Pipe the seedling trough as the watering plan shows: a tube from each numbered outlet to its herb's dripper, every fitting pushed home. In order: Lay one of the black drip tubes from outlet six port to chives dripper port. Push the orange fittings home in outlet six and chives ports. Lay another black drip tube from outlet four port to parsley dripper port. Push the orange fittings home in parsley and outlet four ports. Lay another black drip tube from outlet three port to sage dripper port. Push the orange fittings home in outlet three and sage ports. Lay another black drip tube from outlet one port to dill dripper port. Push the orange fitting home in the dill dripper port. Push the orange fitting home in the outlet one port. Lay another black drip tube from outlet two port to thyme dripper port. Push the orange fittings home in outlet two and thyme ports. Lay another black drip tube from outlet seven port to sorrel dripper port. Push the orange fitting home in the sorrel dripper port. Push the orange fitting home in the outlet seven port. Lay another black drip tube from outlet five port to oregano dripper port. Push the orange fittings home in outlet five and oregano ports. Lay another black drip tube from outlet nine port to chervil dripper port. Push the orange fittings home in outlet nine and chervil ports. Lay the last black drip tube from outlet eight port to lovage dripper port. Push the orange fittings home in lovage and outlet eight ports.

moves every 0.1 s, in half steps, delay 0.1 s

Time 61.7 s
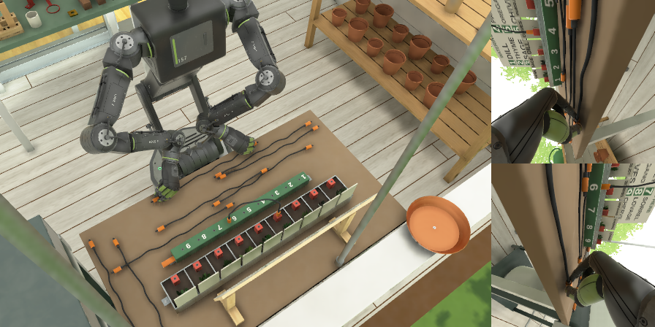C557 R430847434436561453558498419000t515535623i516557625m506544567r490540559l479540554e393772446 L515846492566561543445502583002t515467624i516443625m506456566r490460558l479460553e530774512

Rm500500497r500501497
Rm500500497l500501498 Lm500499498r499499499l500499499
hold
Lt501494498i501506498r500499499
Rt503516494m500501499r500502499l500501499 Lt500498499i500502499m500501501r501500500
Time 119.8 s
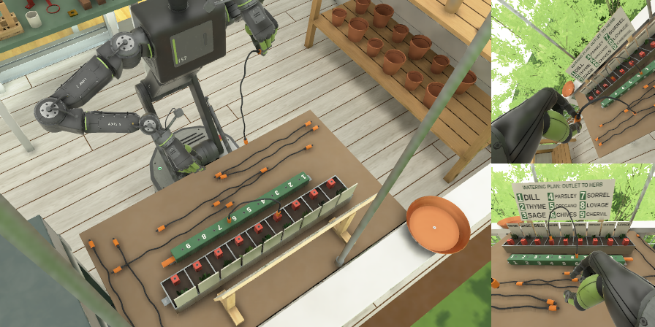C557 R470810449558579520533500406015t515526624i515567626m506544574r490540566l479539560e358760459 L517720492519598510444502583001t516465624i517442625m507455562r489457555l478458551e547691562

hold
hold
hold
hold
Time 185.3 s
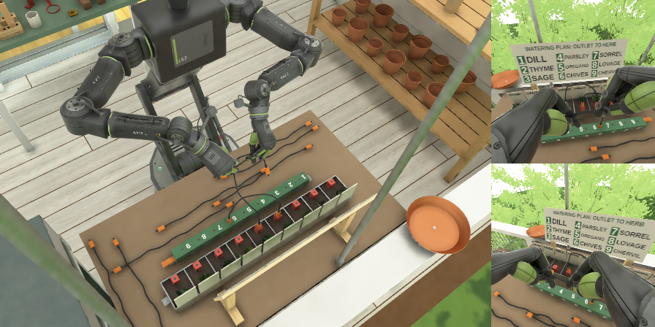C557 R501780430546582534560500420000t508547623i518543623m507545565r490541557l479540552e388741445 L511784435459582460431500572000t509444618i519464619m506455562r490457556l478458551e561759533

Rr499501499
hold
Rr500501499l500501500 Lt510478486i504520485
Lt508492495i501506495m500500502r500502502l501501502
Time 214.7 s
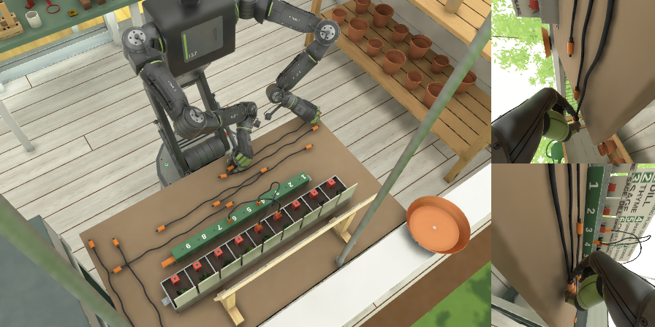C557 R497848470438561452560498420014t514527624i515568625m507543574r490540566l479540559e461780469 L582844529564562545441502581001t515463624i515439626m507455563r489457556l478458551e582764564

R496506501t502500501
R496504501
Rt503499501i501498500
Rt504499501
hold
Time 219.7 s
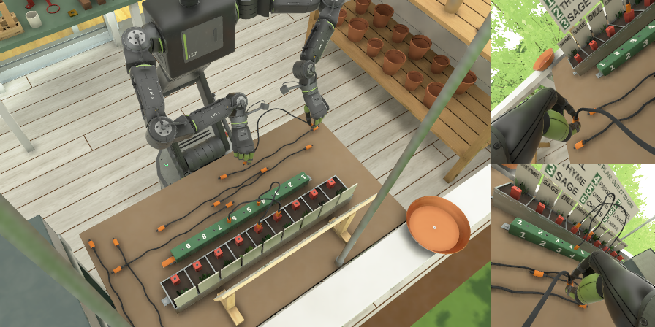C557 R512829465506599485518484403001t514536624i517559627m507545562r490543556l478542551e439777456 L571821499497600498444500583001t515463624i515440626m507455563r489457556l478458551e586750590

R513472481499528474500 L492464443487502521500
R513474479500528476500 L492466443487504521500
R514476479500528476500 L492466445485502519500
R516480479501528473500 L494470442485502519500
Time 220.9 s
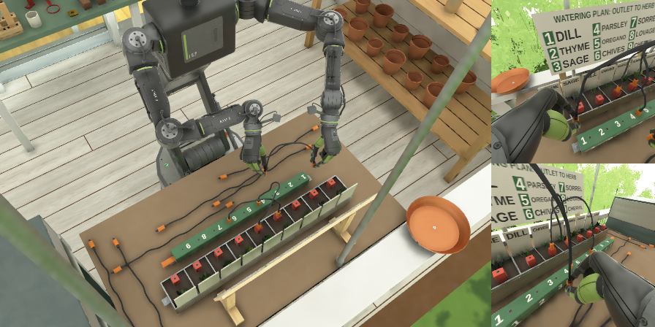C557 R526822449544584469452494413001t515536625i517559627m507545562r490543556l478542551e444784461 L568809447454585475450499587000t515462624i517440626m507455563r489457556l478458551e581754559

R517514468500522480500 L504514422490500514500t504472487i503529486
R514520467500512488500 L501524451493500507500
R512524465499504496500e509498504 L502530477t508473487
R510526466t504518494i502483494 L504532491t508476489i505526489
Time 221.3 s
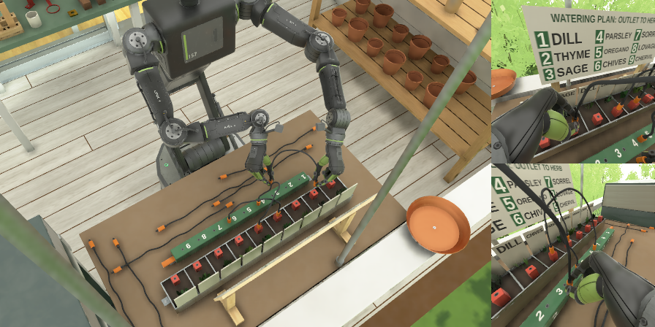C557 R531827441550579464441500419001t515536625i517559627m507545562r490543556l478542551e447788464 L568813432446579470451500587000t512462623i515440626m507455563r489457556l478458551e573764545

R508524468t504521492i503480492 L503528493t506483494i503518494m500500499
R503516481t504523490i503477490 L500520498t504488496i502513496
R497504494t503526489i502474488 Li502514495
Rt503524490i501475489
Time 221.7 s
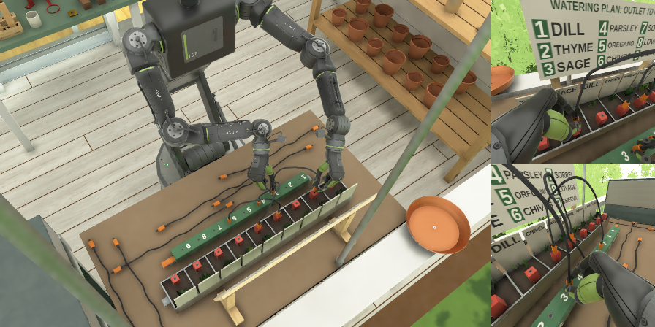C557 R533831435550579464441500419000t516537624i517559627m507545562r490543556l478542551e448788465 L570818430446579469450500587000t516462624i515439626m507455562r489457556l478458551e570769542

Rt503515495i501484494r500501499 Lt501487495m500500501
Rt503515495
R498498500
Rt501516495
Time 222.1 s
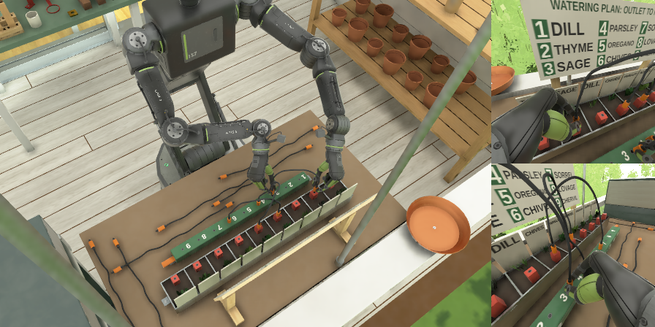C557 R532831435550579464441500419001t517536625i516559626m507545562r490543555l478542551e448788465 L570818431447579469450500587000t516463624i515440626m507455563r489457556l478458551e570769542

L496496503
hold
hold
hold
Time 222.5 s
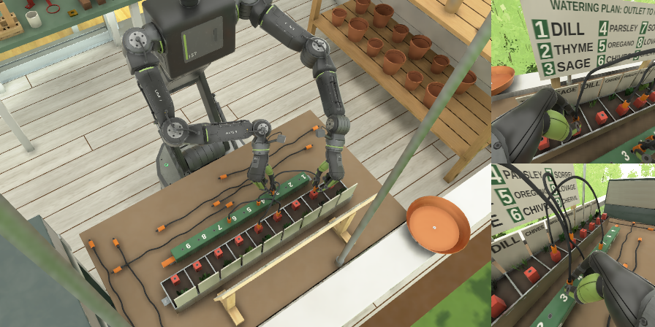C557 R532831435550579464441500419001t517536625i516559626m507545562r490543555l478542551e448788465 L570818431447579469450500587000t516463624i515440626m507455563r489457556l478458551e570769542

Rt500516494
hold
R500500502495500505500 L496498503495500497500
R503502504488500510500 L494500503491500494500t499487495
R503504504489500508500 L495502505491500496500
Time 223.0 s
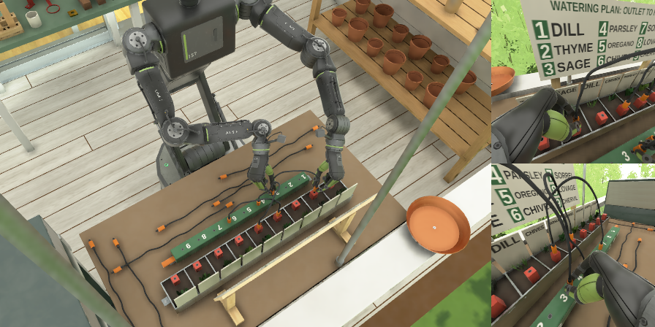C557 R533832435548579461441496420001t517536625i516559626m507545562r490543555l478542551e450788466 L569818431448579467450503587000t516463624i515440626m507455563r489457556l478458551e571769543

R500504502t499515494 L496502503
R496506501 L496504501
R496506501 L494504501
R498502500500500500500
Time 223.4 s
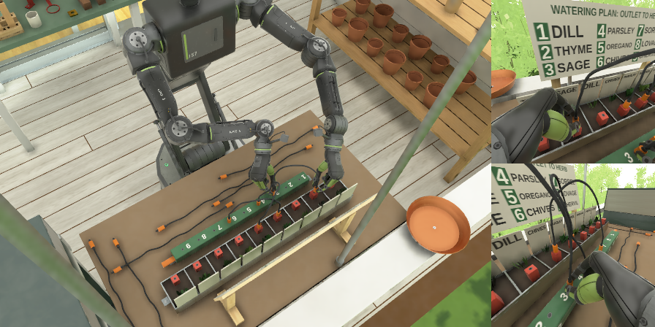C557 R533833435546579459441492420001t516536624i516559626m507545562r490543555l478542551e451789467 L570819431449578465450506587000t515463624i515440626m507455563r489457556l478458551e571771544

L496500503
hold
Lt502485495i503515495
Lt502482493i503518493
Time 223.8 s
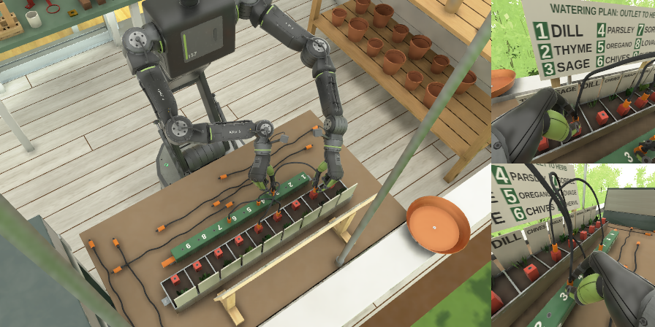C557 R533834435545579459441492420001t515536624i516559626m507545562r490543555l478542551e451789467 L569819431449578465450507587000t515463624i515440626m507455563r489457556l478458551e571771544

R498500500 L496502503t502478491i504522491
R498504500 L496504503t502476489i504525489
R498506502t500517494i503482494 L496506503t503473488i505527488
Rt501520493i504479492 Lt503472487i505529487
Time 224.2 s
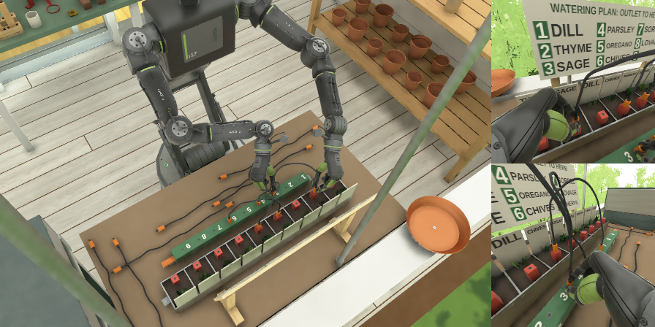C557 R533834435546579459441492420001t515536624i516559626m507545562r490543555l478542551e451789467 L569820431449578465450507587000t515462623i516440626m507455563r489457556l478458551e570771544

R498504500t501523491i504476490
Rt501525490i504473488
Rt502527488i502471486
Rt503530486i503468484
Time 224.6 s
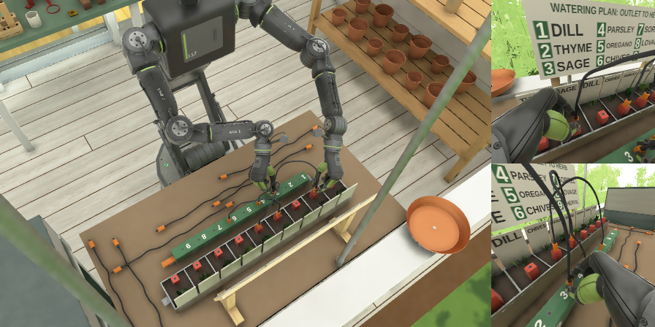C557 R533834436546579459441492420000t515537624i519559627m507545562r490543555l478542551e452789468 L569820431449578465450507587000t515462623i515440626m507455563r489457556l478458551e570771544

hold
hold
R496506499t505529487 L496506501
R495510497 L496508501
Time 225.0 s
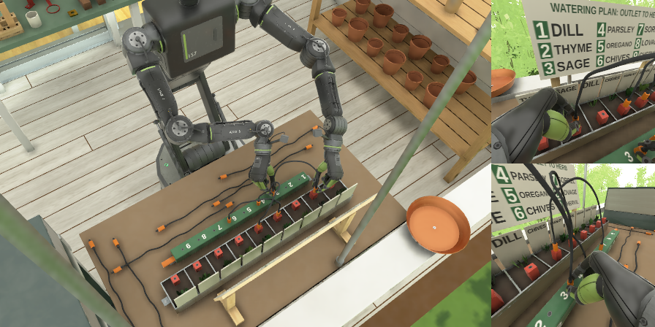C557 R533834436546579459441492420000t514537624i516559626m507545562r490543555l478542551e452789468 L569820431449578465450507587000t515462623i515440626m507455563r489457556l478458551e570771544

R495512497 L498510500
R495514497 L498512500502500498500
hold
L496510501
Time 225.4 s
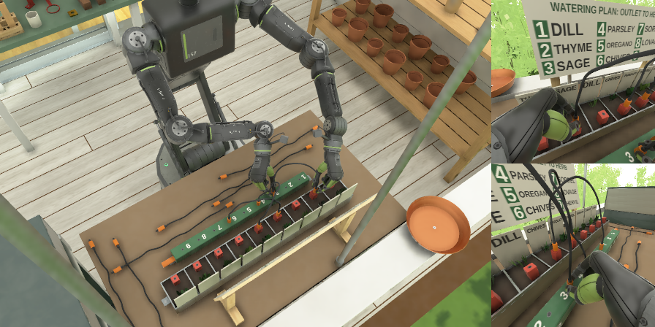C557 R533835435546578458441492420000t516537624i516559626m507545562r490543555l478542551e451789468 L569820431449578464450507587000t516461623i515440626m507455563r489457556l478458551e570772543

R498510498
hold
hold
hold
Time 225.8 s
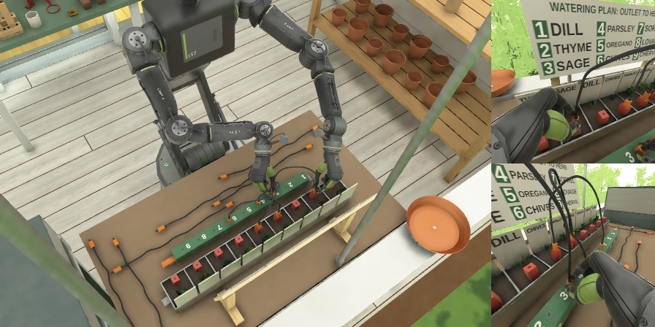C557 R533835435546578458441492420000t516537624i516559626m507545562r490543555l478542551e452789468 L569820430449579464450507587000t516461623i515440626m507455563r489457556l478458551e570772543

Lt502474488i506530486
Rt501527488i505472487 Lt501476489i505527488
R496506501t500513496i502487496 L496506503t500489496i502513496
R496500501500500500500t500499500i500501500 L494498501500500500500t500501500i500499500
R496498499t500497500i500502500 Lt500503500i499498500
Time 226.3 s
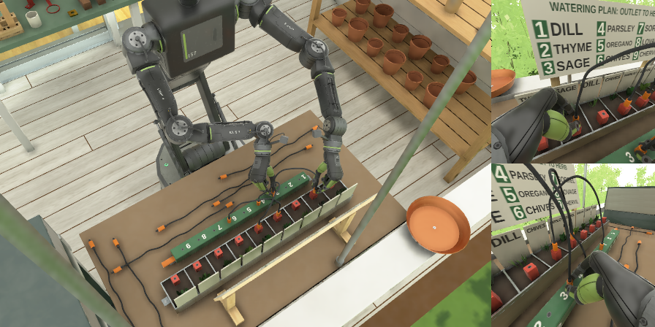C557 R533835435546578458441492420000t516537624i516559626m507545562r490543555l478542551e451789468 L569820431449579464450507587000t516462623i516439626m507455563r489457556l478458551e570772543

Rt500496500i499504500 L496498501t500504500i499496500
R496496499507500505500t500491500i499508499m500500502r500499502l500499501 L496494501507500493500t500508500i500494499m500500502r500501502l500501501
R498490498518500511500t499492500m500499507r500498506l501498505e513480496 L498490498516500485500t500509500i500495499m500502507r500502506l501502505e493462475
R500488498525500516500t499495500i499503499m500500506r500498504l500499504e520474496 L497490496521500480500t500506501i500498500m500501504r500501504l500501504e488454466
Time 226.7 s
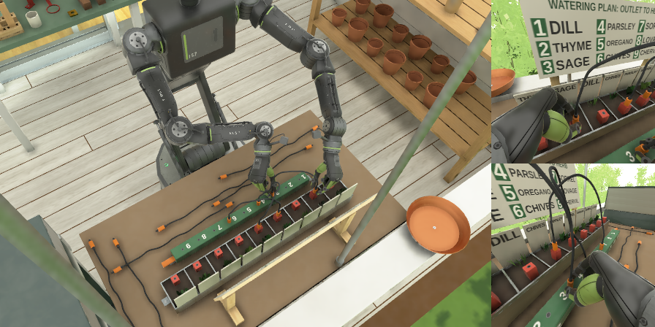C557 R533835435545580460441493419008t516532624i515564626m507545563r490543556l478542551e451789467 L569821430451580466451506587006t516466623i515435626m507455563r490457556l478458551e570770543

R501490496526500518500m500497506r500498506l500499503e522476500 L497492496523500480500m499501507r501503504l501502504
R500492498519500513500i500498500m499498504r500499505l501498503 L498494498516500485500i500502500m499500505r501502504l501502503
Rm499499504l501498503 Lm499500505l501501503
Rr500500502 Lm500500502r500500502
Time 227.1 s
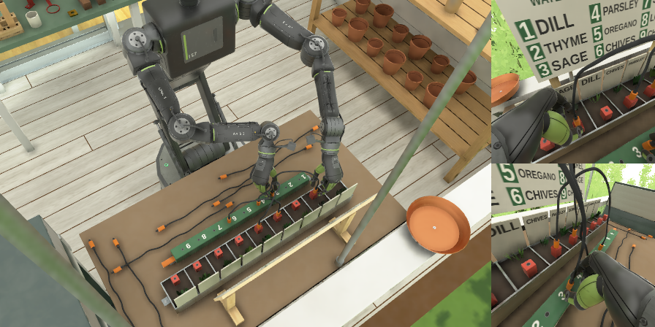C557 R533834435535591475442500419013t515527624i515567626m506542571r490540564l479539557e455784467 L570820430463590479451500587013t515473624i515433626m506457572r491460563l479462557e568762537

Rr500500502l500500502 Lm500500502r500500502l500500501
Rm500501502 Ll500500501
R496498499507500495500 L500498500507500503500l500500501
R495498495516500487500l500501501 L500498498516500509500r499499501
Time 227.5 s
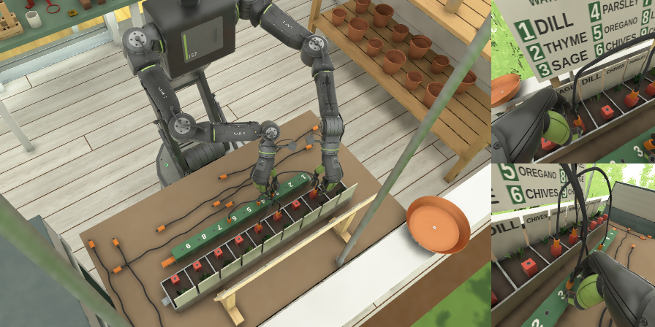C557 R533834435535591476442501419013t515527624i515567626m506543573r490540566l479538559e454784466 L570820430463590479451500587012t515473624i515433625m506457574r491461565l479461559e567762536

R495498495514500489500 L496498499514500510500
R495498497507500495500 L494500501507500503500
hold
L499496504
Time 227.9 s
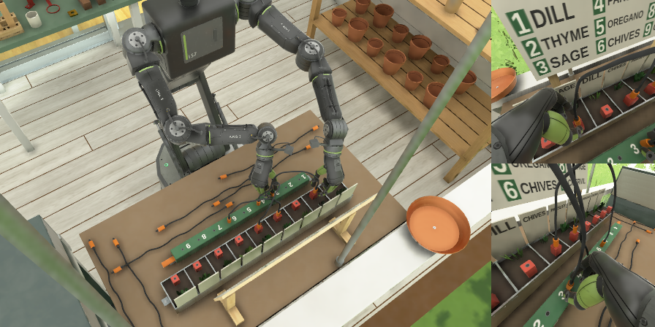C557 R533834434540590483442511419013t515527624i515567626m506543574r490540566l479539560e452785465 L570821429458590486451491587012t515473624i515433625m506457574r490460566l479461559e563763532

hold
hold
hold
L492496501498500498500
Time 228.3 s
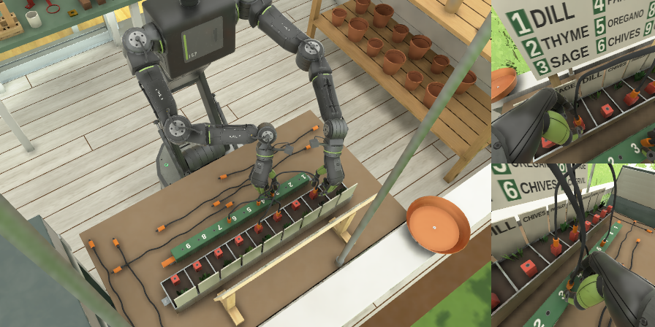C557 R533834434541590483442511419013t515527624i515567626m506543574r490540566l479539560e452785465 L570820430459590486451491587012t515473624i515433625m506457574r490460566l478461559e563763532

hold
L497496505
hold
hold
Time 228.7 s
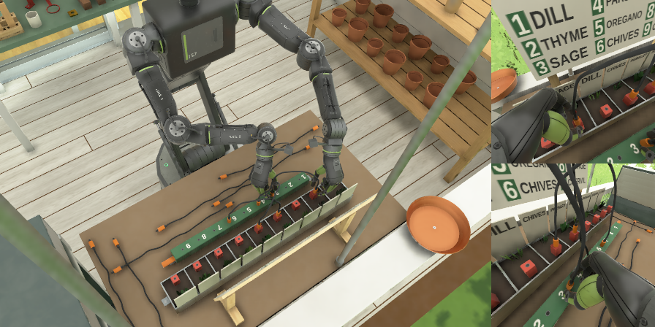C557 R533834434541590483442511419013t515527624i515567626m506543574r490540566l479539560e452785465 L570820430459590486451492587012t515473624i515433625m506457574r490460566l478461559e564762533

R498498502t500505500i501494500 Lt499495500i500505500
R498498502498500500500
Rt500505500i501493500 L496496503t499495500i500505500
Rt500505500i500494500 Lt500495500i500505500
Rt500504500i500494500 Lt500495500i500505500
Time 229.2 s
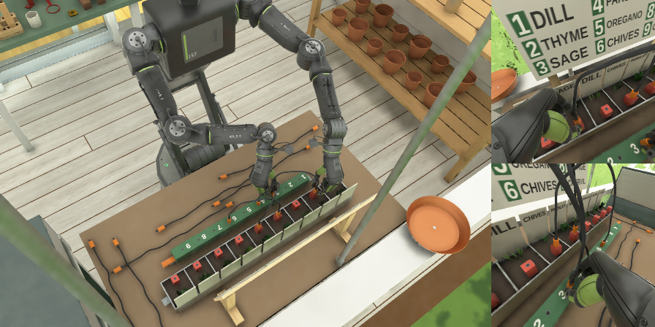C557 R533834434540590483442510419005t515532624i516560626m506543574r490540566l479539560e452785465 L570820430459590486451492587005t515467624i515438626m506457574r490460566l478461559e564762533

Rt500505500i500498500 Lt501495500i501506500
Rt501514495i503484494m500500499r500500499l500500499 Lt501493497i501508497
R498498502t503529487i506470484m500500497r500500497l501500497 Lt503478491i505523490m500500497r500500498l500499498
R498500502t505539478i508460474 L496500503t505464481i508535479r500500497l501500497
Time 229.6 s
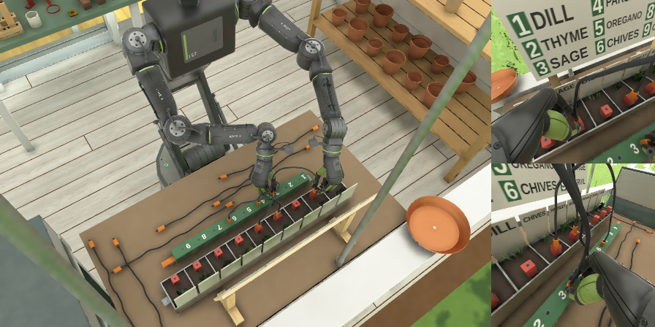C557 R533834434540590483442510419001t515534625i516558626m506543574r490540566l478539559e452785465 L570820430459590486451492587001t515465625i516441626m506457574r490460566l478461559e564762533

R498500502i508462476m500500497r500500497 L496500503t505461478i508537477m500500497l501499497
R498502502t506539479i508461476m500500497r500500497l501500497 L496502503i508537477m500500497r500500497l501499498
R498504502498500502500t505536482i507464479m500500497r500500497 L496504503498500498500t504468484i506531483m500500497r500500497l501499498
R501506506491500508500t506536481i508463478m500500497r500500497 L495506505491500496500t503476490i505524489m500500497l500500498
